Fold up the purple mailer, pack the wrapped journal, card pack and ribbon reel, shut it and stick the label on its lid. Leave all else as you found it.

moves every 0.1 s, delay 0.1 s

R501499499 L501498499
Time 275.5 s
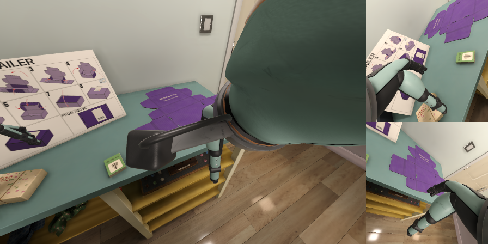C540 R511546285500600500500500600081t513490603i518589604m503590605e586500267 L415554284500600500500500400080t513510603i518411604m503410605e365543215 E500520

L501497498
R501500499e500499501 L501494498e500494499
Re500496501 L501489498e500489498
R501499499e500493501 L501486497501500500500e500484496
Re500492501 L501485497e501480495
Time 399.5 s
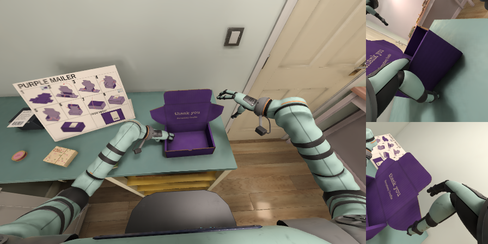C552 R544589340464580547449441562081t513490603i518589604m503589605e609605257 L478643329513596524402516488039t513486605i518435605m504434605e411617258 E497549

R472488522507523506500e436539519
R454490524503522502500e419533535
R443496520502516501500e423521530
R443505514501508500500e440511516
R463508510504503501500e469506502
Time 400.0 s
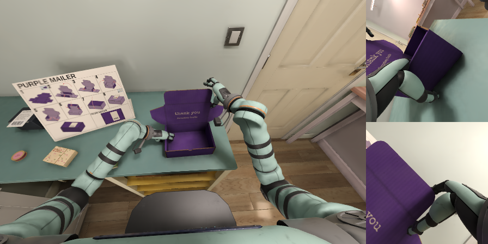C552 R521586352476575562474433570081t513490603i518589604m503589605e574620268 L478643329513596524402517488039t513486605i518435605m504434605e411617258 E497549

R487508506508500502500e494506489
R498505496514500504500e504510475
R500502485518500507500e505513463
R500504478516499506500e502513459
R500508476511499503500e500510459
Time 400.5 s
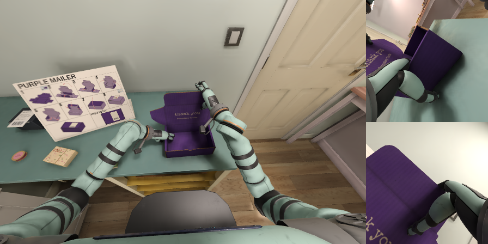C552 R518588348471555578481416551081t513490603i518590604m503589605e572625255 L478643329513596524402516488039t513486605i518435605m504434605e411617258 E497549

R500513480508500502500e498507462
R501518485507500502500i500498501
R501523491506500502500i500497501
R500528498504500501500
R499530506504500501500i500496501
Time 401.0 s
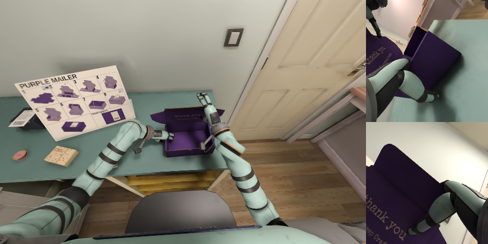C552 R518596340469544584485410541081t513490603i518589604m503589605e570628238 L478643330513596523402516488039t513486605i518435605m504434605e411617260 E497549

R499526509505500502500i500498501
R499523509504500501500
R499521510502500501500
R499517510501500501500
R499515509501500500500
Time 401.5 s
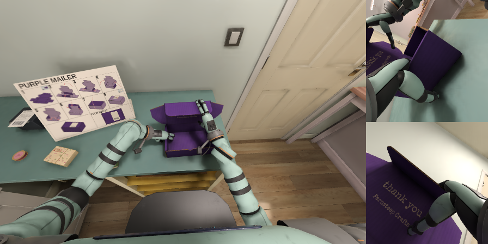C552 R517606344467536587488407534081t513490603i518596601m503597603e564628234 L478643329513596524402516488039t513486605i518435605m504434605e411617259 E497549

Ri499490504m500491502
R500508504i499487505m501487503
Ri500484506m501484504
Ri500483506m501482504
Ri500481507m501480505
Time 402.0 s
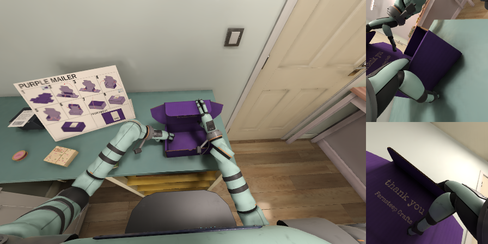C552 R517606345467534588488406532081t513490603i518597601m503600602e563628234 L478643329513596524402516488039t513486605i518435605m504434605e411617259 E497549

R501499500497501498500i500480507m501478504
R501488495495501498500i499478507m500477504
R501478494494500498500i499480506m500479503
R501470496494500497500m500485501
R509469498494500497500i500493501m500497500
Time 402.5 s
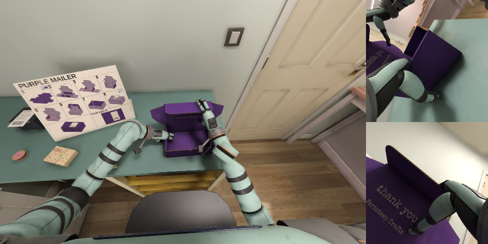C552 R518597342469541586485409539073t513490603i517576608m504576607e569628237 L478643329513596524402516488039t513486605i518435605m504434605e411617259 E497549

R521475500493500498500i500507498m500510499 L499505500
R535485500491500497500i500514497m500513499 L499498499500500502500
R546495498489500496500i500516496m500511498 L499488498
R551500495488500496500m500506499e563472499 L502477498499500502500
R552501491488500495500 L504468497496500502500
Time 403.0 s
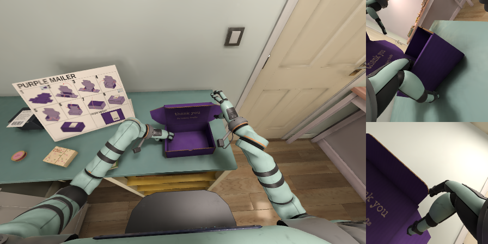C552 R539591340472558576480419555081t513490603i517586605m504589605e596618242 L478638328511597522402514488039t513486605i518435605m504434605e410615260 E497549

R536500491492500496500 L505463497494500501500e495485523
L503462497493501500500e495483524
R501499499 L500473498495501499500
R498499500 L499489499
hold
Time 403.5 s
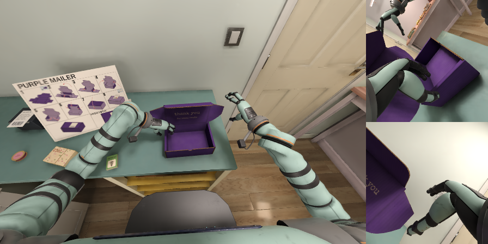C552 R548592338474565572477424560081t513490603i517587605m504590605e607611240 L480623327511598514402512487039t513486605i518435605m504434605e407608270 E497549

hold
hold
hold
hold
L499500499
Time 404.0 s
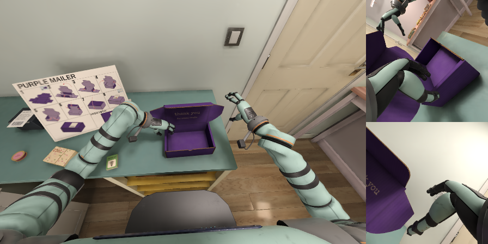C552 R548592338474564572477424560081t513490603i517588605m504590605e607611240 L480623327511598514402512487039t513486605i518435605m504434605e407608270 E497549

hold
hold
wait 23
Lt500504501i500495500m500498500
Lt500517500i500481497m500488499
Lt500532494i500470493m500473495
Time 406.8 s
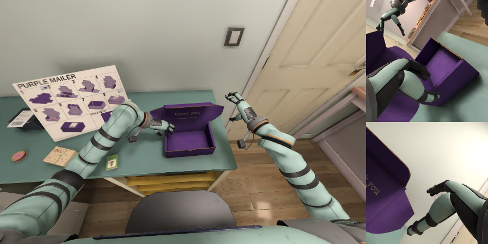C552 R548592338474564572477424560081t513490603i517588605m504590605e607611240 L479623327511598514402512487048t512491605i518429605m504431605e407608270 E497549

Lt499537487i500464487m500466491
Lt499529486i500472487m500469489
Lt500517488i500483490m500481491
Lt501507493m500489493
hold
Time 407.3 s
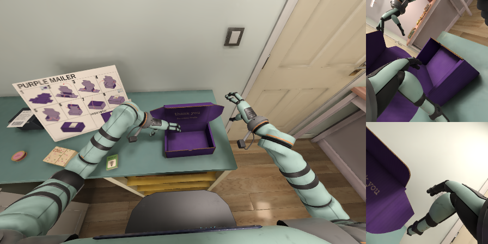C552 R548592338474564572477424560081t513490603i517588605m504590605e607611240 L479623327511598514402512487080t512530590i518391590m503392593e407608270 E497549

hold
R500499499 L500497499e494493503
R500500499e498497497 L500493499e482477508
Re496494495 L499488499e477464511
R499499499e495490493 L499485498e480458510
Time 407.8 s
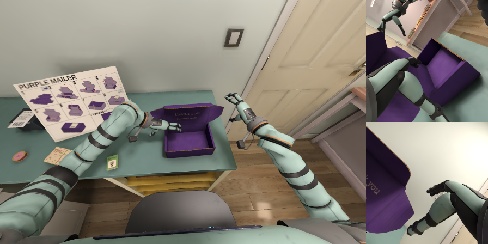C552 R548594339474564572477424560081t513490603i517588605m504590605e606612239 L479622328510598514402512487080t513531589i518390590m503390591e400601273 E497549

Re495488492 L500484498e484458508
R500499498e495487492 L499485499e488462507
Re496489494 L499487499e491467506
R500499499 L500491499e493474506
Le495482506
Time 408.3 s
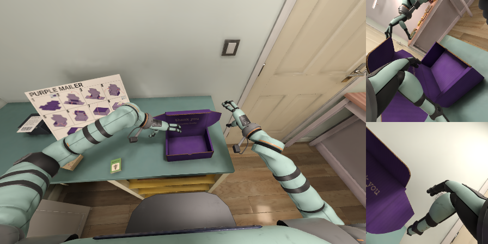C551 R547602341474564572477423560081t513490603i517588605m504590605e604614238 L479624330510598514402512487080t513531589i518390590m503390591e393590280 E497549

hold
hold
L500498499
hold
R501498499 L499498499t500499501i500502502m500501501
R511501502495495495500 L482500496500495501500t500494506i500508506m500507506
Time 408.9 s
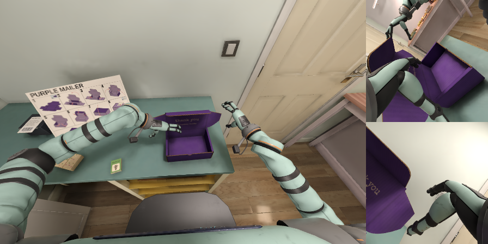C551 R548602341474564572477424560081t513490603i517588605m504590605e604614238 L479624330511598514402512487080t513531589i518390590m503390591e393588281 E497549

R525505505488488488500 L459502492500488502500t500489509i500513510m500512509
R532507505484484484500 L447502490500485502500t500489508i500513509m500512509
R532508504483483483500 L444503490500485503500t500492505i500507505m500511507
R525511498484484483500 L444503490500484503500i500506503m500505503
R517516489484485483500 L444503490500484503500t500496502m500504502
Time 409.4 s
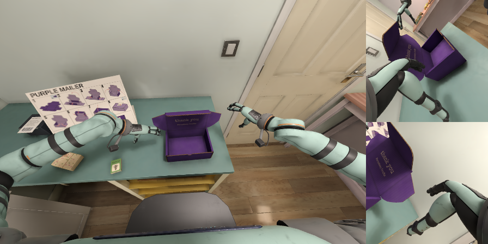C551 R562609342479587544441453566081t513490603i517588605m504590605e631567253 L451626326502599516408508461080t513519599i518404600m503405602e375581262 E497549

R508522478484485483500e500442522 L443503490500485503500t500497502i500502501m500501500
R497528468484485483500e497480514 L444503490500484503500t500496501i500509503m500505501
R487532461483484484500 L445503490500484503500t500504498i500501501m500500501
R484533460483483484500 L445503490501484503500t500499500i500499500m500499500
R487523472488488489500 L445503491501484503500m500498500
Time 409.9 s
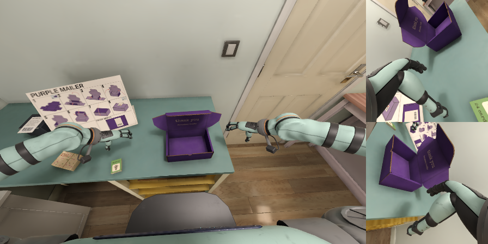C551 R561626325501599512415494552081t513490603i517588605m504590605e631555263 L420628321493599516424505435080t513517600i518408603m504406603e366566242 E497549

R494508488 L445503491500484503500e494474475
R498500497499499499500 L445503491500484503500
L445503491500485503500
L444502491500485503500
L444503491500484503500
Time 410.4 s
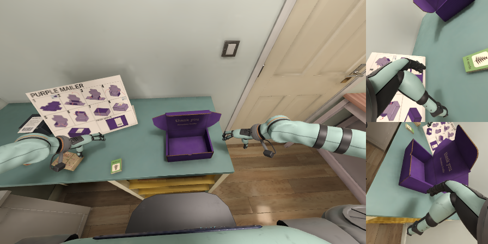C551 R560628322504600508413500548081t513490603i517588605m504590605e630556264 L389630316484598512447502415080t513514601i518406602m504406603e364551232 E497549

L445503491500484503500
R501499499 L445502491500484504500
L444502491500484504500
L445503491501484503500
L461501493501489502500
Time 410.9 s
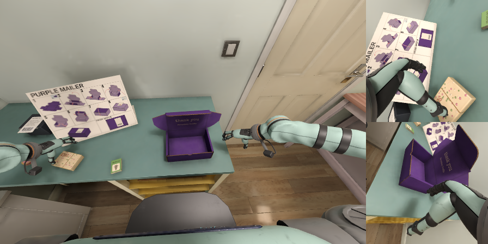C551 R560628322504600508413500548081t513490603i517588605m504590605e630557264 L357633311476597507475500403080t513514601i518406602m504406603e364544229 E497549

L484499496
L497499499500499501500
hold
hold
hold
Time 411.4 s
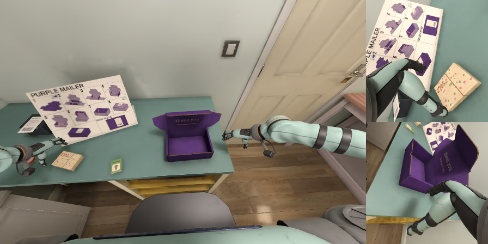C551 R560628322504600508413500548081t513490603i517588605m504590605e630557264 L353633311475597506479500402080t513514601i518406602m504406603e364545229 E497549

hold
L501498499
L501497499
R501498499
hold
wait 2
